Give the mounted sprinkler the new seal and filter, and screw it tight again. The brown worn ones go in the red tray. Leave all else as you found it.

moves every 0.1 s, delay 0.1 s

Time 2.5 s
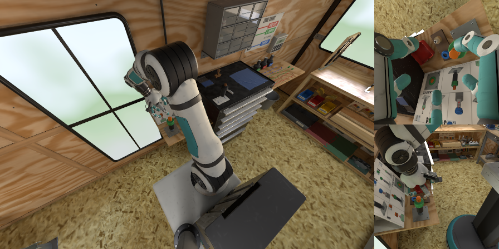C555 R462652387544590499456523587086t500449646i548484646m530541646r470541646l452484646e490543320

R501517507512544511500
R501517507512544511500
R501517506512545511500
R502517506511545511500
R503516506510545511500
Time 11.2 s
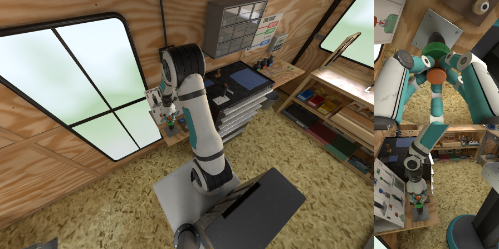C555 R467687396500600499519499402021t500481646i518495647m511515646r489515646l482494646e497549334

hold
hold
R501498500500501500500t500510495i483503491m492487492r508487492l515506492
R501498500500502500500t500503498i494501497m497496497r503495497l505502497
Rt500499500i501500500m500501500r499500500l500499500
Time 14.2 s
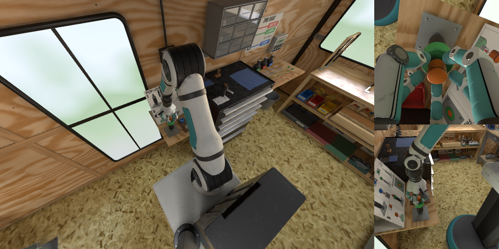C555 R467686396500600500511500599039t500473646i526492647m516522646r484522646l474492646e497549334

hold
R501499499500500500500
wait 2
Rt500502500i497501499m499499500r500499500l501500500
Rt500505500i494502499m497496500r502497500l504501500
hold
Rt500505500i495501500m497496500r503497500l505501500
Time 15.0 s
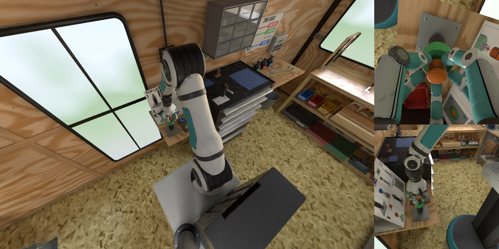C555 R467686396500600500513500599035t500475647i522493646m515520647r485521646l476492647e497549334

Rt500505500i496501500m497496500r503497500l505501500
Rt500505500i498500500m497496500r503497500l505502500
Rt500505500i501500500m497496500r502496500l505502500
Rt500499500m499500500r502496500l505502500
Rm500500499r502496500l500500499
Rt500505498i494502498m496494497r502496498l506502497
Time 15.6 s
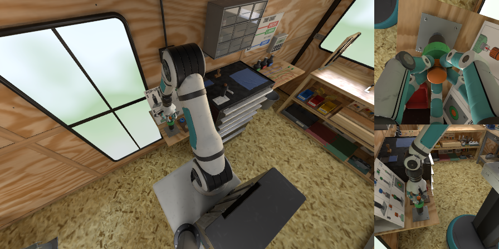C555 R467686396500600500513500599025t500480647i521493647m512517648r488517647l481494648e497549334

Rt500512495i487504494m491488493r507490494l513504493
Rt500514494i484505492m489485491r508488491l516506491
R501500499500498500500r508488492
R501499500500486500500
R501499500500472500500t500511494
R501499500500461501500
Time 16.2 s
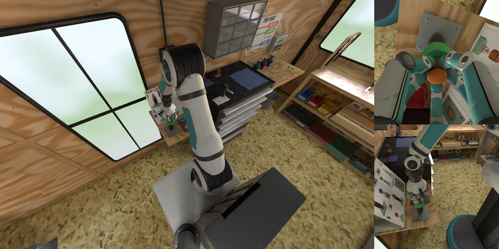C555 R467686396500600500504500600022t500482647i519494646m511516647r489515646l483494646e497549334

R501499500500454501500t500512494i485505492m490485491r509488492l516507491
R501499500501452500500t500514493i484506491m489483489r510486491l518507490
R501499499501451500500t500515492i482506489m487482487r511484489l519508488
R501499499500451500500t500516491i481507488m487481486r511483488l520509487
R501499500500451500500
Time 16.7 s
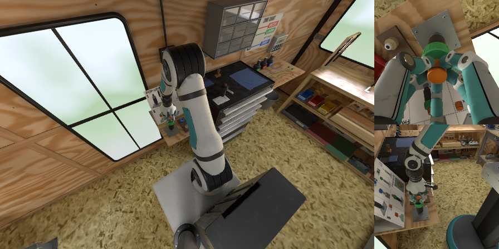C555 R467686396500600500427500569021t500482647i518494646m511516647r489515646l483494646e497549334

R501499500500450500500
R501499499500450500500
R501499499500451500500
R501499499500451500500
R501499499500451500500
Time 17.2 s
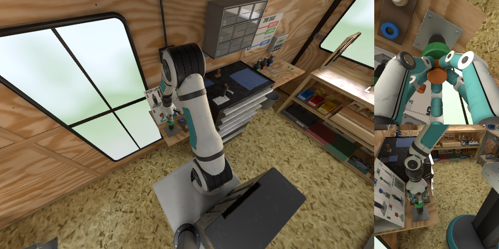C555 R467686396500600500402500482021t500482647i518495646m511516647r489515646l483494646e497549334

R501499499500451500500
R501499499500450500500
R501499499500450500500
R501499499500451500500
R501499499499452500500i482507489r512484488l520510487
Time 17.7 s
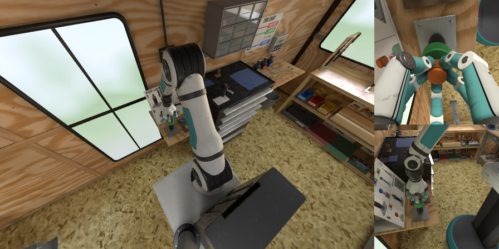C555 R467686396500600500458500409021t500482647i518495646m511516647r489515646l483494646e497549333

R501499499499458500500
R502499499500467500500
R502499499500481500500
R502499499500493500500
hold
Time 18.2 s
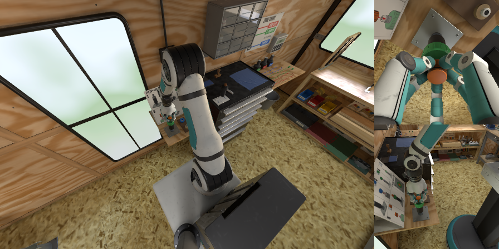C555 R467686396500600500522500403021t500482646i518495646m511516647r489516646l483494646e497549334

hold
R502499499500502500500t500512494i486505492m490485490r509487492l515508491
Rt500504498i495502497m497495497r503495497l505503497
Rt500499500i501500500m500501500r499500500l500499500
Rl499500500
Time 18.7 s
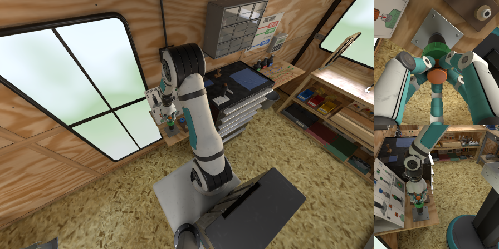C555 R467686396500600500524500403023t500481647i519494646m511517647r488516646l482494647e497549334

R502499499500501500500t500499500m500501500r500501500
R501500499500503500500i501500500m501501500
R501500499500513500500t500498499i503499499m502502499r499503499l498500499
R501499499500525500500t500493499i507498499m504505499r496506499l493498499
R501499500500537500500t500491499i507498500m504504500r495506500l492497499
R501499500500545500500t500494500i505498501r497503501l494498500
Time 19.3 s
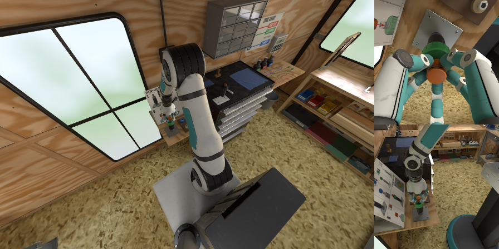C555 R467686396500600500504500400030t500478647i522493645m513519646r487519646l479493646e497549334

R501499500500549500500t500498500i501499501l498499501
R501499500500550500500
R501499499500549500500t500501500
R501499499500549500500
R501499500500550500500
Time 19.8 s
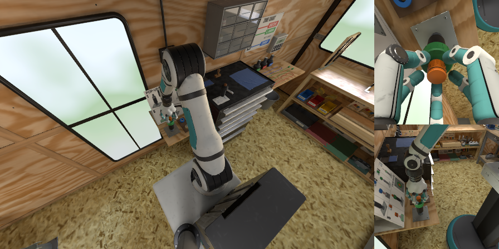C555 R467686396500600500424500435039t500472646i526491646m516522647r484522647l474491647e497549334

R501499500500550500500
R501500499500549500500
R501499499500549500500
R501499500500549500500
R501499500500550500500
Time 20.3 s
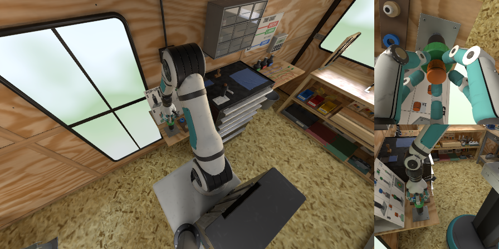C555 R467686396500600500403500524038t500473646i526491646m516522647r484522647l474491647e497549334

R501500499500550500500
R501499499500549500500
R501499500500549500500
R501499500500548500500
R501499499500543500500
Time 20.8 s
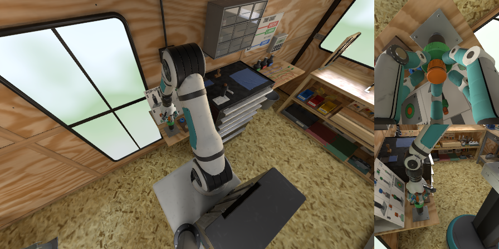C555 R467686396500600500463500593038t500473646i526491646m516522647r484522647l474491647e497549334

R501499499500534500500
R501499499500519500500
hold
hold
Rt500501500i499501500m499499500r501498500l502501500
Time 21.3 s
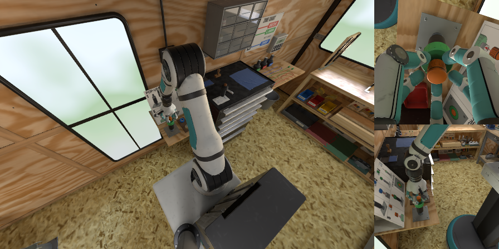C555 R467686396500600500513500599038t500473646i526491646m516522647r484522647l474491647e497549334

Rt500504500i496502500m497496500r503496500l505502500
Rr503496500l505502500
Rt500504500i496501500m497496500r503496500l506502500
Rt500504500i495501500m497496500r503495500l506502500
Rt500504500m497496500r503495500l506502500
Rt500504500i495501500m498498500r503495500l506502499
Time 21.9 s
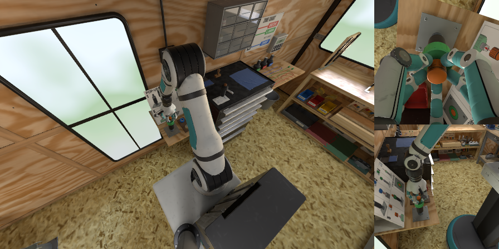C555 R467686396500600500512500599028t500477646i521493647m513518647r487517647l480494647e497549334

Rt500504500i495502500m500500499r501499499l501500499
Rt500503499i495502498m496494497r504495497l507502497
Rt500508496i488504493m491487492r509488492l515505492
R501500500t500512493i482506489m487482489r513483488l521507488
Rt500509494i486505491m490486491r510486490l517505490
R501499499500498500500t500509495r510487491
R501499499500487500500
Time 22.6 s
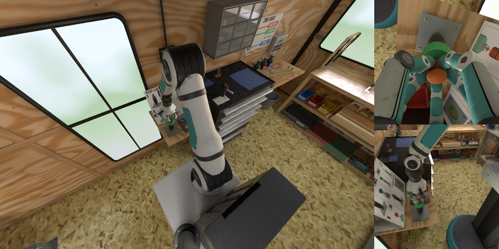C555 R467686396500600500512500599022t500481646i518494647m511515647r489515647l482494647e497549334

R501499499500473500500m490487492
R501499499500460500500
R501499499500453500500t500510494i484506490m489486490r511486490l518506489
R501499499500450500500t500512493i482506489m488484488r512484488l520507488
R501499499500449500500t500513493i480507488m487482487r513482487l522507487
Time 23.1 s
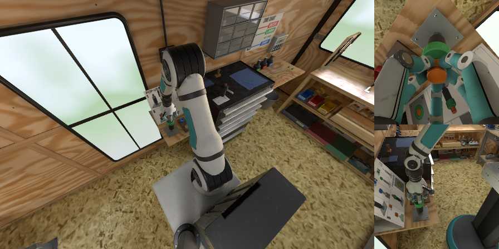C555 R467686396500600500457500590022t500481646i518494646m511516647r489515647l483494647e497549333

R501498499500449500500l522507486
R501498499499449500500i481507488
R501498499499449500500
R501498499500449500500
R502498499500449501500
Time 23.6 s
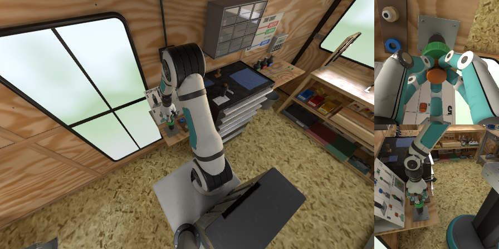C555 R467686396500600500401500515021t500481646i518494646m511515646r489514647l483494647e497549333

R502498499500449500500
R501498499500449500500
R501498499500449500500
R502498499500450500500
R502498499500449500500
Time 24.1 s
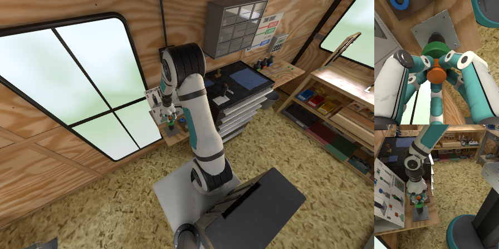C555 R467686396500600500432500427021t500481646i518494646m511515646r489514647l483494647e497548333

R502498500500449500500
R502498500500449500500
R502498500500456500500
R501497500500475500500
R501496500
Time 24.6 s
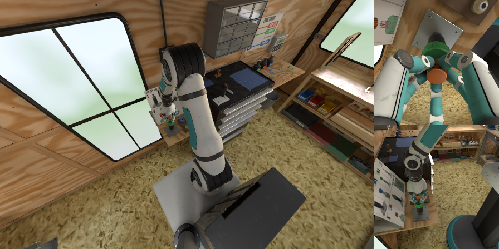C555 R467686396500600500518500402021t500481646i518494646m511515646r489514647l483494647e497548333

R501495500t500510494i485506491m489486491r511486490l518506489
R501495500t500509495i487505492m491488492r510488492l516505491
hold
R501498499
R501499499m490488492
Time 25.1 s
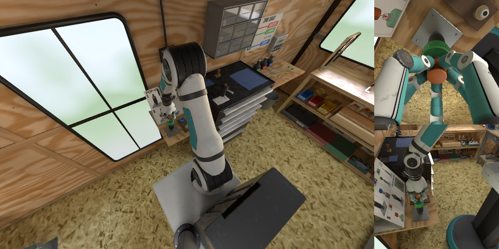C555 R467684396500600500525500403022t500481646i518493646m511515647r489515647l483495647e497548333

hold
R501497500
R502489499500501500500
R505485498500503500500
R512489493500506500500
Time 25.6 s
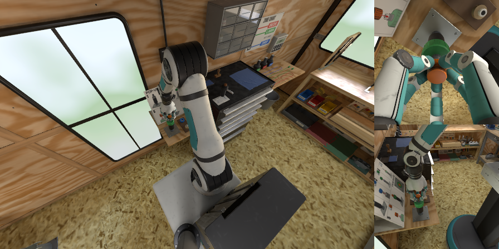C555 R467681396500600500524500403022t500481646i518493646m511515647r489515647l483495647e498547331

R520498488500511500500
R529509484500518500500
R534516481500523500500i487506493r509487492
R532518482500524500500i486507492r509487491l517505490
R526521485500524500500t500511494i484507491m489486490r511485490l519505489
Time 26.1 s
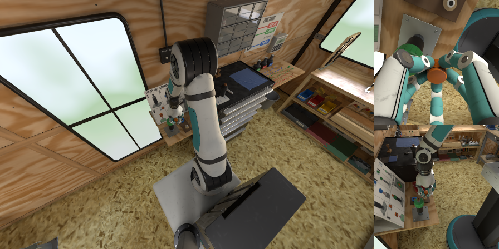C555 R481685388500600500493500400022t500481646i518494646m511516647r489515647l483495647e503543328

R519531489500527500500t500512493i482508489m488484488r512483488l521506487
R513542493500530500500t500513493i481508488m487483488r513482487l522507486
R508549495500531499500
R505550497500530499500
R503546498500524500500
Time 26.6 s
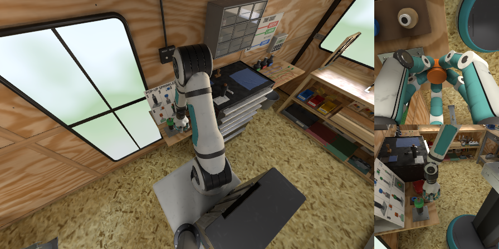C555 R488706384500600499442500419021t500481645i518494646m511515646r489514647l483495647e503551339

R502538499501516500500
R501526499501508500500
R500515499
R501508499t500510495i485507491m490486491r511486490l518505489
R501505500t500509496i487506493m491488493r509488492l516505491
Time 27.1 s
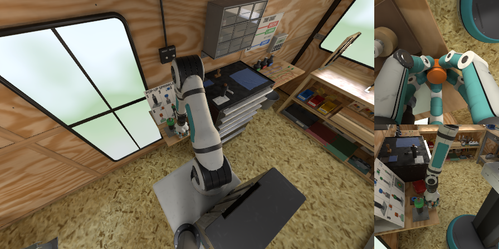C555 R489723383500600500426500433021t500481645i518494646m511515646r489514647l483495647e500564350

hold
Rm491488492
Ri486506492
hold
Rt500506497i491504495m494492495r506492495l511503495
R500499499500501500500t500501499i498501499m498498499r501498499l503501499
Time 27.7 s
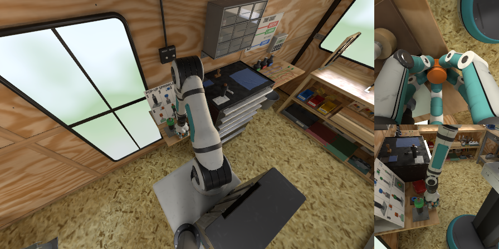C555 R489723384500600500426500432022t500481646i518494646m511516647r489515647l483495647e499565351

Rt500499500i501500500m500501500r500501500l499500500
hold
Rt500499500i501500500m500501500r500501500
Rm501501500r499501500l499500500
R501497499t500496500i503499500m502503500r498503500l497499500
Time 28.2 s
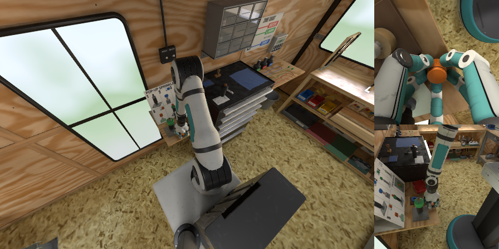C555 R489723384500600500426500433026t500479646i520493647m512517647r488516647l481494647e499565351

R501490499t500492500i507498500m505507499r494507499l490497499
R501481500i507498500l491497499
R501469500t500496500l494498499
R500460500m501502500r498503500
R498453501
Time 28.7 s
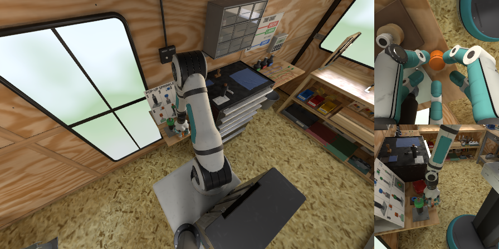C555 R489713384500600500426500433042t500471646i527491647m517524646r483523646l472491646e501558346

R495452502500505500500
R493456503500518500500
R492463505499530500500
R490471507499538500500
R487478507500542500500
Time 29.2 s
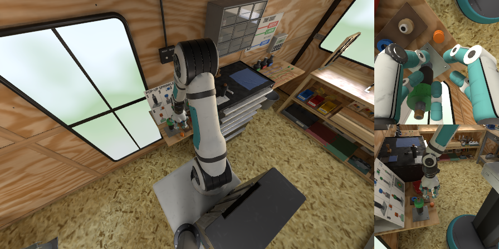C555 R485690386500600500408500461043t500471646i528491647m517524646r482524646l472491646e505545331

R485484508500543500500
R483488510500544500500
R481490511500544500500
R480492511500543500500
R480493511500539501500
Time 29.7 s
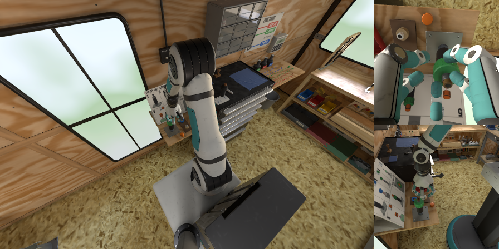C555 R475682391501600500409501541043t500471646i528491647m517524646r482524646l472491646e502544329

R482494510500534501500
R486496508500525500500
R490498506500515500500
R496499502500507500500
R500499500
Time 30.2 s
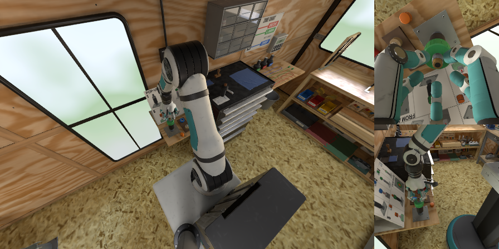C555 R467681396500600500439501579043t500471646i528491647m517524646r482524646l472491646e499546331

hold
hold
R501503500t500502500i498501500m499498500r501499500l501500500
R501508500t500504500i495502500m498496500r503497500l504501500
R501510499
R501510499t500504500i495501500m498496500r503496500l504501500
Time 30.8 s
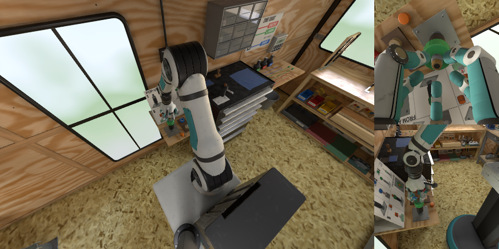C555 R467682396500600500439501579040t500473646i526492647m516523646r483523646l473491646e498547332

R501508499t500504500i495501500m497497500r503496500l504501500
R501505500t500504500i495501500m497497500r502496500l504501500
R501502500t500504500i495502500m497497500r503496500l504501500
Rt500504500i495502500m497496500r503496500l504501500
R501500499t500504500i495502500m497496500r503496500l504501500
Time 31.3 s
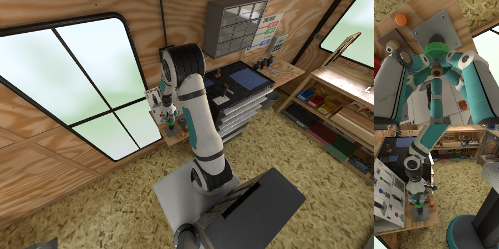C555 R467686396500600500439501579028t500479646i519493647m513518646r487518647l479493646e497549334

Rt500504500i495502500m497496500r503496500l504501500
Rt500504500i494502499m497496500r503496500l504502500
Rt500504500i494502499m497496500r503496500l504502500
Rt500504500i499500499m497496500r503496500l505502500
Rt500499500m500499499r500499499l505501500
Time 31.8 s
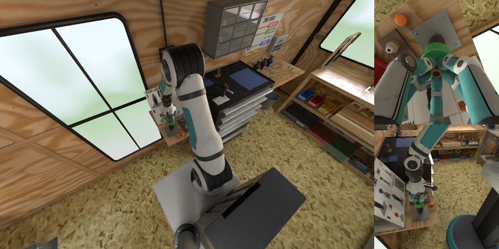C555 R467687396500600500439501579015t500485646i514496647m509513647r491513647l484495647e497549334

R501498500t500502499i494502497m497496498r503496497l504501498
R501493499t500507496i487504493m493491493r507490493l509503494
R501486499t500510495i484505492m491488492r509488492l512504492
R501481499
R502481500501501501500m493489493
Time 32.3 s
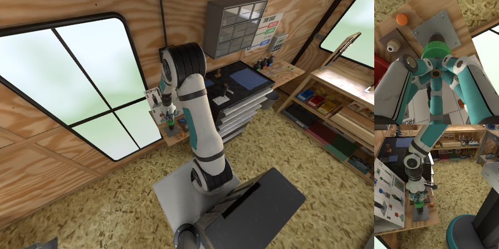C555 R467684396500600500439501579012t500486646i513496647m508511646r491511646l486495646e498547332

R507488503501505500500
R513495507501510500500
R522504512501519501500r508490493
R531512515502528501500
R536518517504536501500t500509495i485505491r509489493l513505492
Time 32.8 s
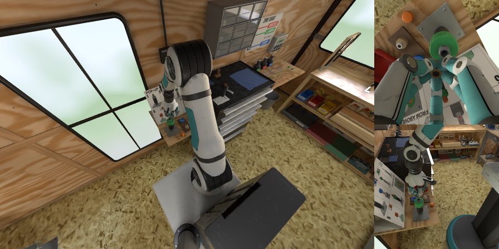C555 R472679399500600502453498588012t500486646i512496647m508511646r491511646l486495646e501545331

R536519518505541502500t500510494i484505490m492488491r510488491l514505491
R535519518505543503500t500512493i482506488m491486490r511486490l516506489
R534519517504544503500i481506488m490485489r511485489l517506489
R532519516504544504500
R532520516505543504500
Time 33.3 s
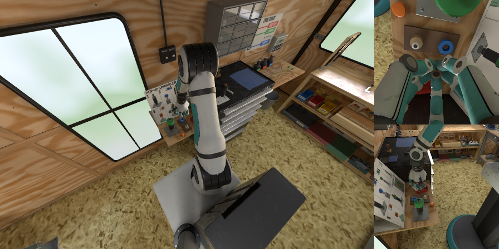C555 R489689408499600508520492598011t500487646i512496647m508511646r492511646l487496646e507550339

R533521516505543505500
R534522517504543506500
R533523516504539506500
R530523515504533506500
R522519511503523504500
